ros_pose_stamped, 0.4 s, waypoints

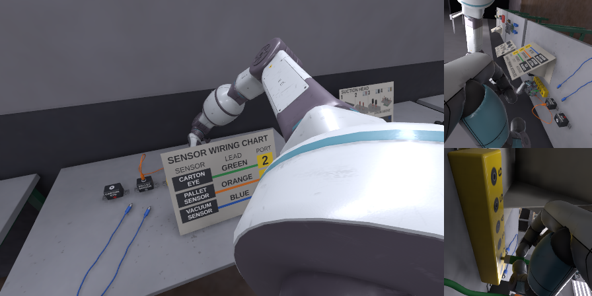R 582 -469 67, 47 72 -50, -81 58 8, 0, tips 24 43 134, 27 70 136, 9 56 79. L 665 148 371, 42 -64 -64, 80 60 -6, 15, tips 24 -33 133, 26 -83 135, 9 -54 93. Base. Head -61 39. Camera 132 -75 648, 38 -68 -63, -87 -48 0
right_pose: {position: {x: 0.5818, y: -0.4689, z: 0.0669}, orientation: {x: -0.375, y: 0.781, z: 0.258, w: 0.428}}
right_gripper: {position: 0.0000}
right_thumb: {thumb_x: 0.0239, thumb_y: 0.0431, thumb_z: 0.1336}
right_index: {index_x: 0.0270, index_y: 0.0703, index_z: 0.1361}
right_middle: {middle_x: 0.0089, middle_y: 0.0559, middle_z: 0.0788}
left_pose: {position: {x: 0.6647, y: 0.1480, z: 0.3715}, orientation: {x: 0.395, y: 0.816, z: -0.215, w: 0.363}}
left_gripper: {position: 0.0150}
left_thumb: {thumb_x: 0.0240, thumb_y: -0.0334, thumb_z: 0.1330}
left_index: {index_x: 0.0256, index_y: -0.0832, index_z: 0.1351}
left_middle: {middle_x: 0.0087, middle_y: -0.0544, middle_z: 0.0926}
base: {forward: 0.0000, left: 0.0000, turn_left: 0.000}
head: {pan: -1.065, tilt: 0.684}

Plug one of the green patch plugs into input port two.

right_pose: {position: {x: 0.5820, y: -0.4689, z: 0.0658}, orientation: {x: -0.375, y: 0.781, z: 0.258, w: 0.427}}
right_thumb: {thumb_x: 0.0264, thumb_y: 0.0583, thumb_z: 0.1255}
right_index: {index_x: 0.0302, index_y: 0.0554, index_z: 0.1271}
right_middle: {middle_x: 0.0088, middle_y: 0.0559, middle_z: 0.0789}
left_pose: {position: {x: 0.6646, y: 0.1482, z: 0.3713}, orientation: {x: 0.391, y: 0.818, z: -0.213, w: 0.364}}
left_gripper: {position: 0.0159}
left_thumb: {thumb_x: 0.0242, thumb_y: -0.0327, thumb_z: 0.1331}
left_index: {index_x: 0.0256, index_y: -0.0827, index_z: 0.1353}
left_middle: {middle_x: 0.0087, middle_y: -0.0545, middle_z: 0.0917}
base: {forward: 0.0001, left: -0.0001, turn_left: 0.000}
